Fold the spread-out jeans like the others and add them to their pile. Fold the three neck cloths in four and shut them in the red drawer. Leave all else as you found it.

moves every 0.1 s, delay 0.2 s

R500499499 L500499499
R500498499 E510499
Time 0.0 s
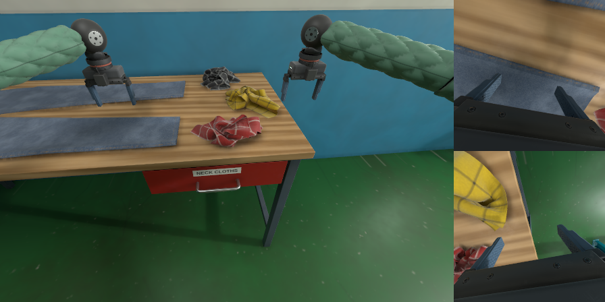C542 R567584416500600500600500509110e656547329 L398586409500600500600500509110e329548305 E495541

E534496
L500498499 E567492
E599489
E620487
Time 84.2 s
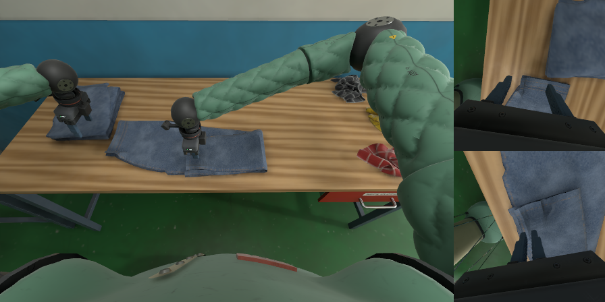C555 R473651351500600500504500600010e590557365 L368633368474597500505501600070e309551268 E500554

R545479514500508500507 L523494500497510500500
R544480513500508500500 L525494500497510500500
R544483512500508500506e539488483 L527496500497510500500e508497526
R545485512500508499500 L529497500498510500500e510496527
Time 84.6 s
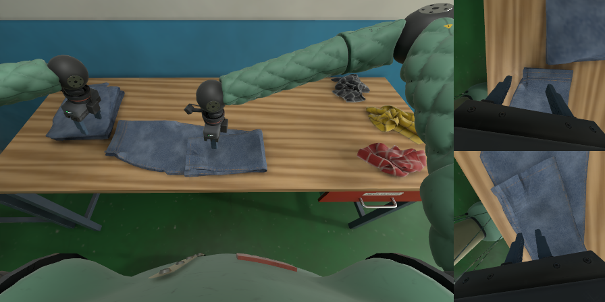C555 R491641357500600500516500599024e609549359 L377630369474597500520505598070e310551274 E500554

R546487513500507499505 L530497500497510500500
R547490512499507500500 L533498499496512501500
R548491512500507500505 L538499499495514503500
R549491513500507500500e537496474 L542500498495515504500
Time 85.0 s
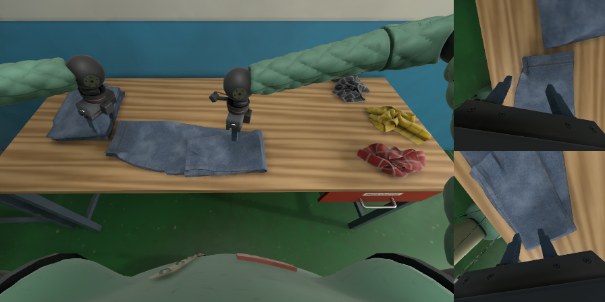C555 R510636363500600500527500596035e628544350 L389630370474596500535510593070e313550283 E500554

R549492513500507500504e536495473 L546500498495515503500e524499547
R548492512500507500500e533497473 L548500499494515503500e529498550
R550493512500507499505e532499472 L551500499494515503500e533499553
R549495511500507499500e528501473 L552501498495514503500e536501552
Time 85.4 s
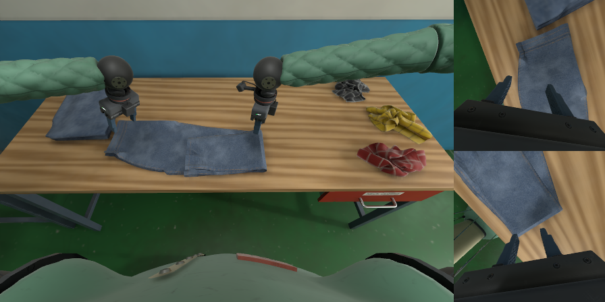C555 R531632369500600500537500593044e645542337 L408630369469595499555519582070e321550299 E500554

R549494511500507500504e527500472 L555501498495515503500e540502553
R547493511500507500500 L554501499495515503500e544503550
R547494511501507500505 L555503499495515503500e547503549
R547495510501507500500 L554503499495515503500
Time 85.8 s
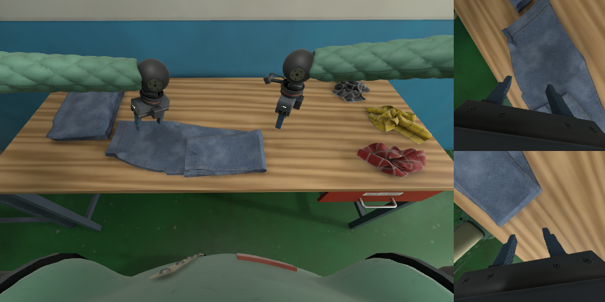C555 R552631374500600499547501588053e660541323 L430632369463593499570528565070e335549320 E500554

R545495509500507499504 L552502499495514504500
R543495509500506499500 L550503499494513504500e553505540
R542495509500505500503e513501480 L548504499494511504500e554501537
R541496508500505500500e511500482 L547505498495510505500e561488537
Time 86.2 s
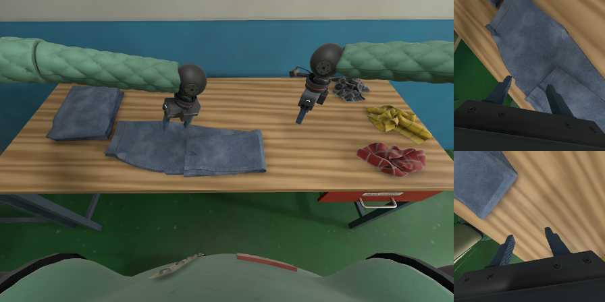C555 R572629379500600500556500583062e670542309 L453633369458591500581538546070e355550339 E500554

R539495508500504499504e509501485 L546506499495509506500e567483535
R539496507500504499500e509503485 L547507499495508506500e570481531
R538496507501504500503e508503486 L546509499495508506500e567491525
R537495507501504500500 L544509499495508506500e562505520
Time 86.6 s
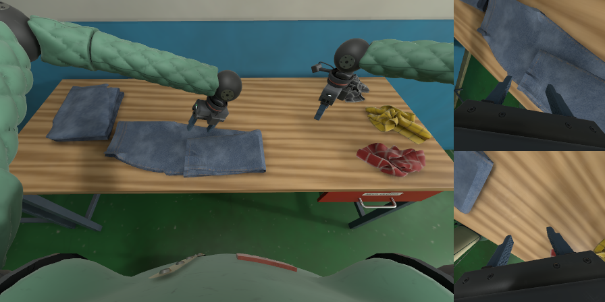C555 R590628383500600500561500579069e677542298 L474637369450587499582548530070e380546355 E500554

R535496506500504499504e506503489 L544511499495508506500e564505517
R535496506500504499500e504500491 L544512499495508506500e568506515
R535496507500504500503 L545512499495508506500e570502511
R537498505500504500500e504503491 L545516498494508506500e569508507
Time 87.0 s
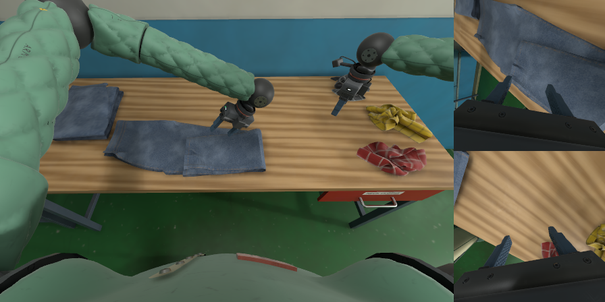C555 R606626386500600500566500575076e681543289 L494641369441581499580558516070e408544364 E500554

R536497505500503500500 L545513500495507506500e564512503
R536498505500503499500 L544515499497506506500e571505499
R535496506 L544513500499504506500e570505496
R534498504e502504496 L543516499499502506500e563519492
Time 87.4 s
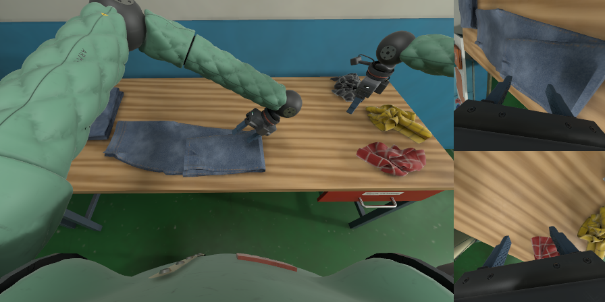C555 R622626389499600499570501571079e683543282 L514648369433575499575567502070e436545367 E500554

R531498503e502509496 L540519499500500505500e556527491
R526499502e500506499 L532516499500500504500e546525490
R517496503 L522509500501500502500
R508497500 L510505499501500501500
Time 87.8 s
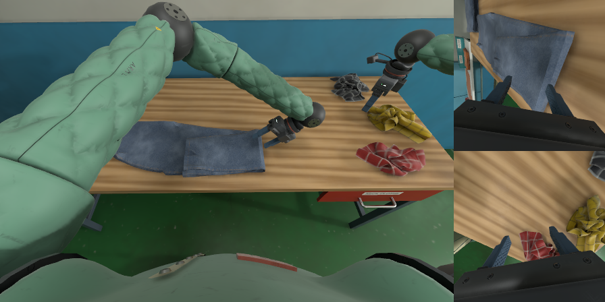C555 R637627392500600500571500571079e684545277 L532656369427568500568573500070e462550365 E500554

L502500499
hold
hold
hold
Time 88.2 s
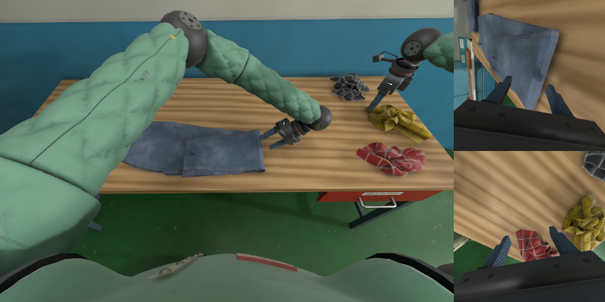C555 R640626392500600500571500571079e685544276 L537658369426567500567574500070e470553363 E500554

hold
R498499499
hold
hold
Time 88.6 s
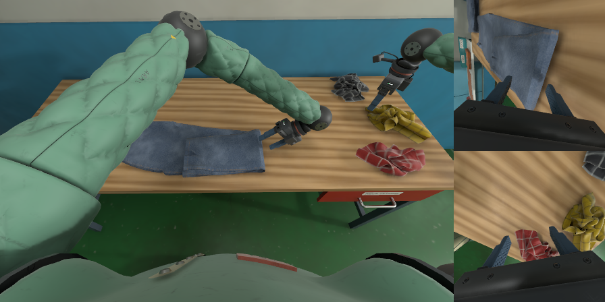C555 R641626392500600500571500571079e685544276 L537658369426567500567574500070e470554363 E500554

hold
L497504499
L495510500
L493513500
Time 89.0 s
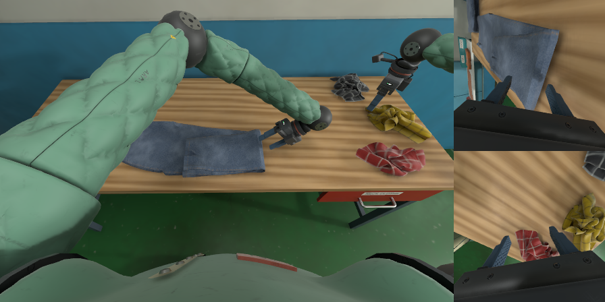C555 R640626392500600500571500571079e685544276 L537658369426567500567574500070e470554363 E500554

L491512501
L489508500
L488504499
L487502498
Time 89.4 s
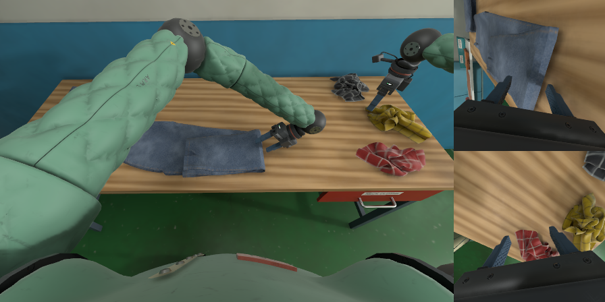C555 R640626392500600500571500571079e685544276 L534664370426567500567574500070e469557363 E500554

L487500499
L486499500e495502501
L487499499e498500500
Re497499508 L488498499
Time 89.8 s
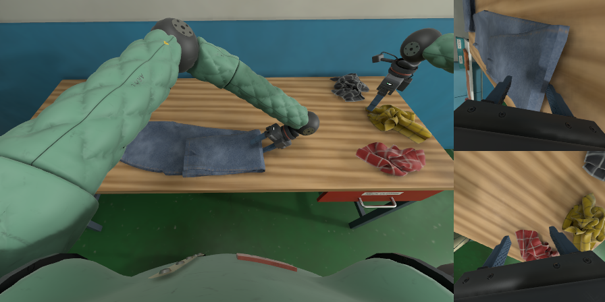C555 R640626392500600500571500571079e685544276 L529665370426567500567574500070e465557364 E500554

L490499499
hold
hold
hold
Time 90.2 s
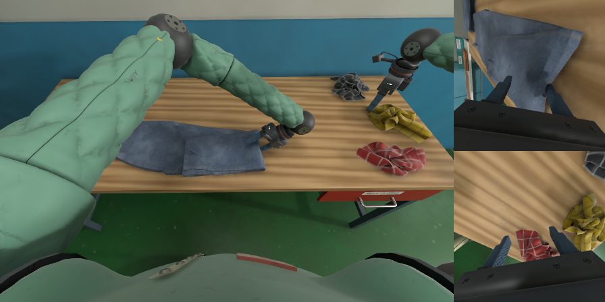C555 R640626392500600500571500571079e685544276 L525665370426567500567574500070e461556365 E500554

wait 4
L499499499500500500492
L499501499500500500484
L500502499
L500502499500500500490
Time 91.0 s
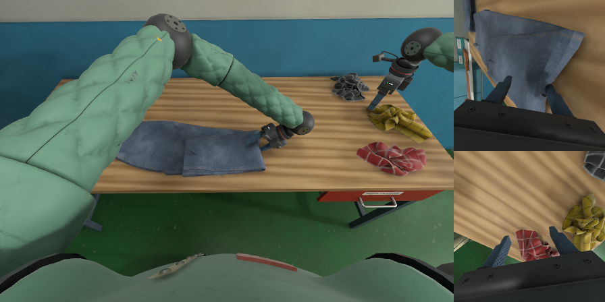C555 R640626392500600500571500571079e685544276 L525665370426567500567574500070e461556365 E500554

L500502499
L499502499500500500492
L499502499
L500502499500500500490
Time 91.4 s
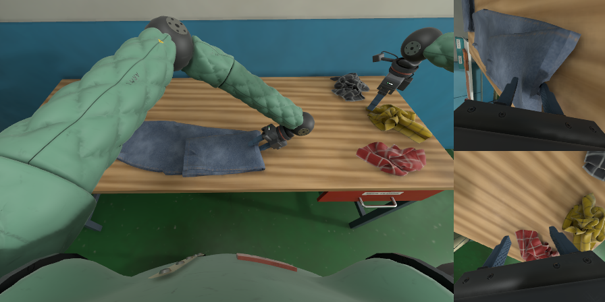C555 R640626392500600500571500571079e685544276 L525666370426567500567574500046e461557365 E500554

L500502499500500500490
L500502499500500500493
L500502499
L500502499500500500494
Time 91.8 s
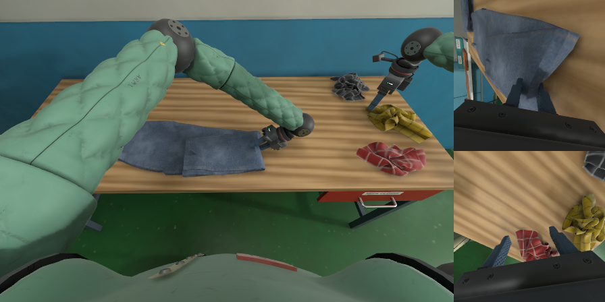C555 R640626392500600500571500571079e685544276 L526668370426567500567574500028e462558365 E500554

L500502499e509506498
L499501499e508505498
Le507505498
L499499499500500500492
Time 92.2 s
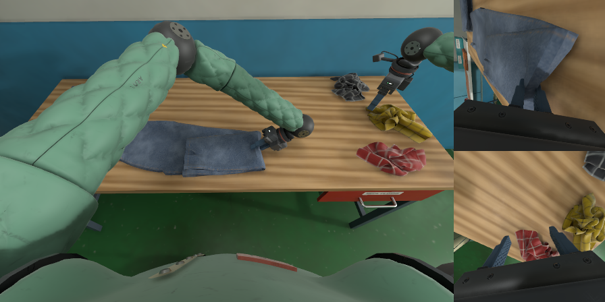C555 R640625392500600500571500571079e685543276 L526669370426567500567574500017e463559365 E500554

L499500499500500500492
L499499499500500500493
L499499499500500500493
L499499499500500499494
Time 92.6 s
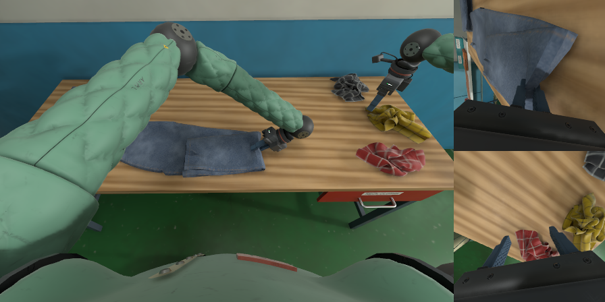C555 R640626392500600500571500571079e685544276 L526670370425567500567575500013e463559364 E500554

hold
hold
hold
hold
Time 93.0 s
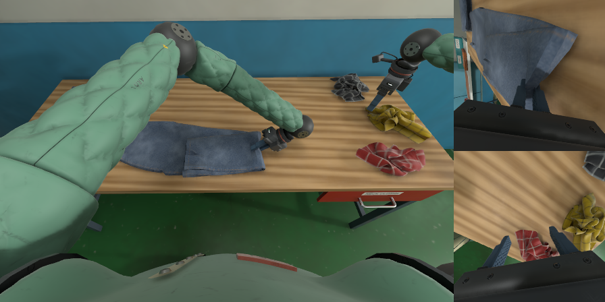C555 R640626392500600500571500571079e685544276 L526670370426567500567574500013e463559365 E500554

hold
L495494499501500499500
L491487499501500498500
L485480499500500496500
L480475499499500494500
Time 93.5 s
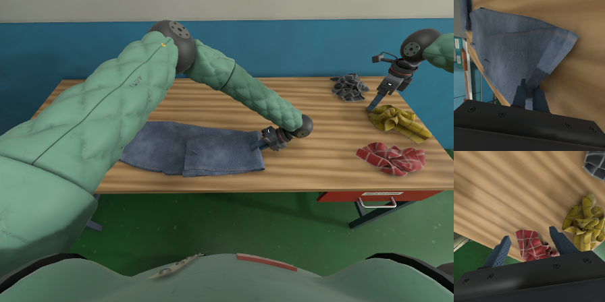C555 R640626392500600500571500571079e685544276 L525669370426568501568574500013e462559365 E500554

L477472499500500493500
Re497501509 L475470499500500492500e464477503
R499498499 L473468500500500491500e459476502
Re499504507 L471467500500500491500e454477499
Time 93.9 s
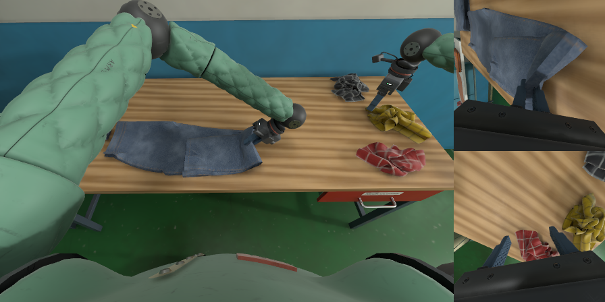C555 R640626392500600500571500571079e685544276 L517658370433575501575567500013e449550367 E500554

L469467499500500490500e452478497
L468466498499499491500
L467464499499499491500
L466466499500500491500
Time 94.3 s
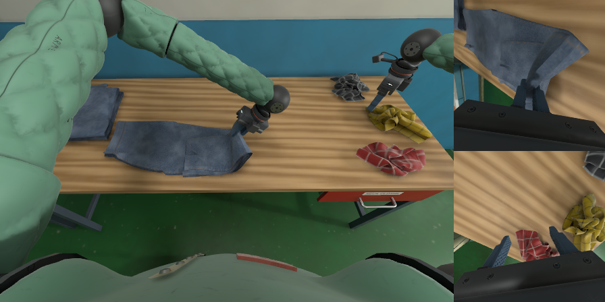C555 R641626392500600500571500571079e685544276 L504644370445584501584555500013e426537367 E500554

L466465499500500491500e449482486
L465465499500500490500e447481482
L467467499500500491500
L467466500500500491500
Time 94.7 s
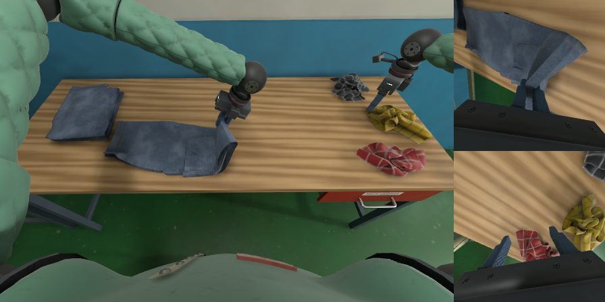C555 R641626392500600500571500571079e686544276 L490629370458591500591542500013e401527361 E500554

L466464500499500489500
L466462499499500488500
L466461499500500489500e449493468
L466460499500500489500e451494465
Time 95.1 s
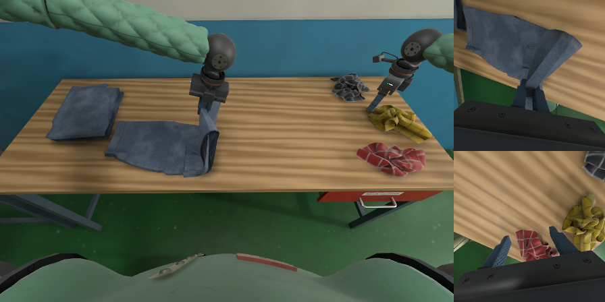C555 R641626392500600500571500571079e686544276 L477616370471596500596529499013e375521350 E500554

L466464499500499489500e453500464
L466471499500499488500e455506463
L466481499500500488500e459511464
L466490499500501488500e461517464
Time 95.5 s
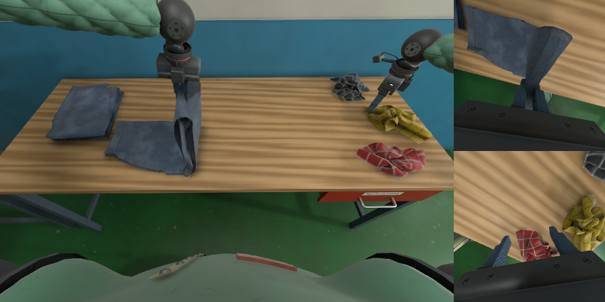C555 R642626392500600500571500571079e686545276 L463601370488599500599512500013e352518333 E500554

L464502500500500488500e463525464
L464512500500500487500e465528463
L465522499500500487500e468529463
L464528499500500487500e472530463
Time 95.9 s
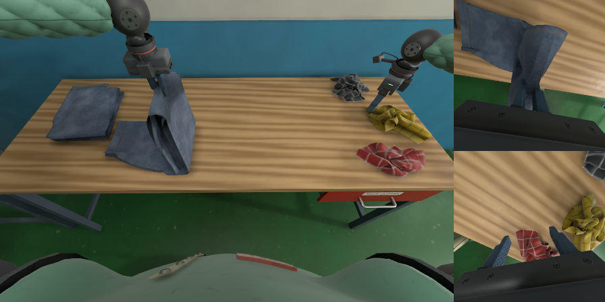C555 R642626393500600500571500571079e687545276 L449597370506600500600494500013e332525315 E500554

L464532499500500487500e476530464
L465533499500500486500e478527463
L465534499500500486500
L466531499500500488500
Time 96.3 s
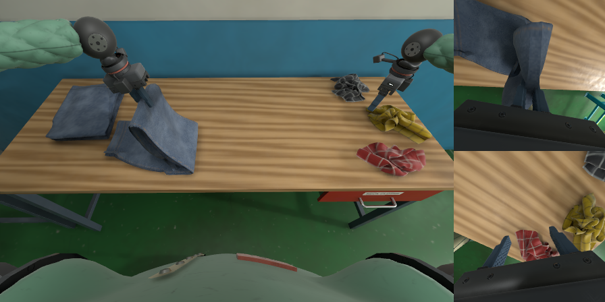C555 R642626393500600500571500571079e687545276 L432610371529596500596471499012e319537296 E500554

L466529499500500489500
L465530499500499489500
L465530499500499490500e493512479
L465530499500500490500e495510484
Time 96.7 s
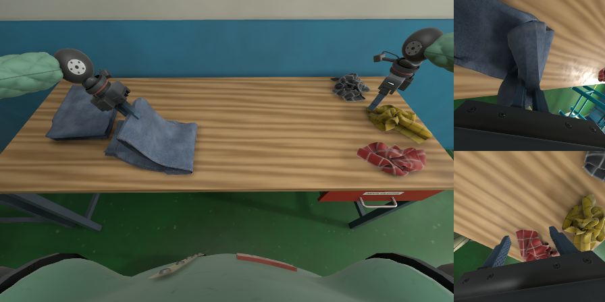C555 R642625393500600500571500571079e687544277 L417625371546589499589454499012e311547280 E500554

L466531499500500490500e497510489
L467531499501500490500e498512491
L469527499501500490500e499509495
L470525499500500490500
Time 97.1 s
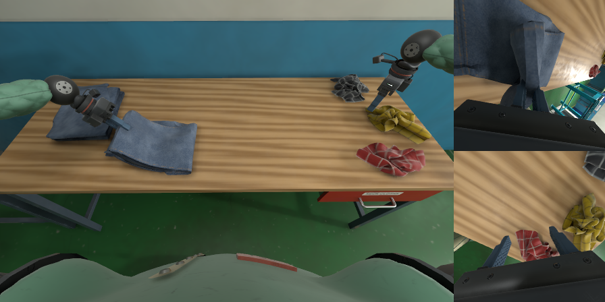C555 R642626393500600500571500571079e687545277 L402640371559581499581441500012e308553270 E500554

L471523499500500492500
L473521499500500495500
L474519499500500497500
L476518499500500497500
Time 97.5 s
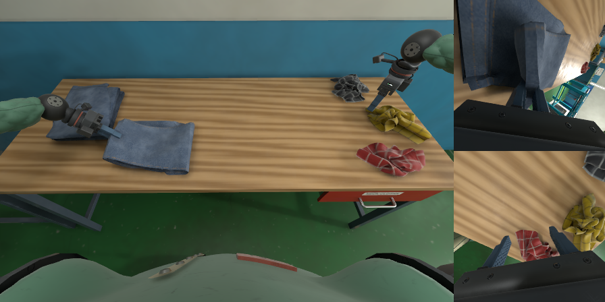C555 R642626393500600500571500571079e687545277 L389651371570572500572430500012e307556266 E500554

L481513499500500497500
L487508499
L493503499
L498500499
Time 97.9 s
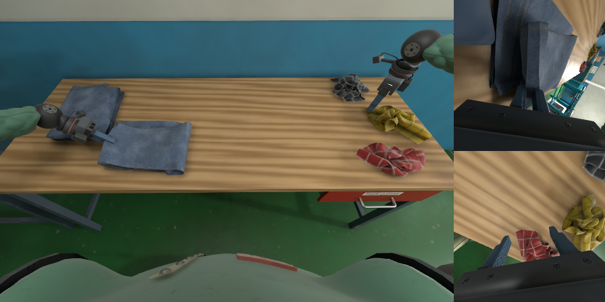C555 R642626393500600500571500571079e687545277 L380659371573568500568427500012e307559265 E500554

hold
hold
hold
hold
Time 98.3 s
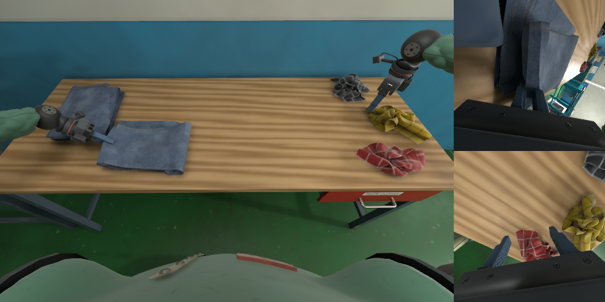C555 R642626393500600500571500571079e687545277 L379660371573569499569427500012e307559265 E500554

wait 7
L496502499
L492507499
L491509499
L492508499
L495504499
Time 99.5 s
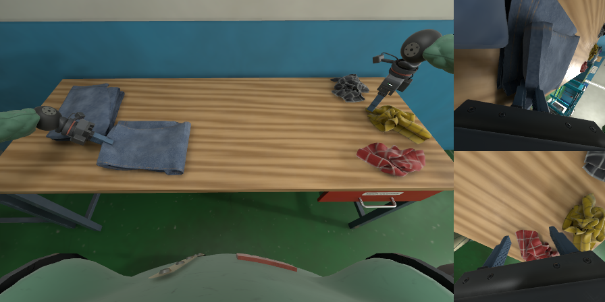C555 R642626393500600500571500571079e687545277 L377661371573569499569427500012e307560266 E500554

hold
hold
hold
hold
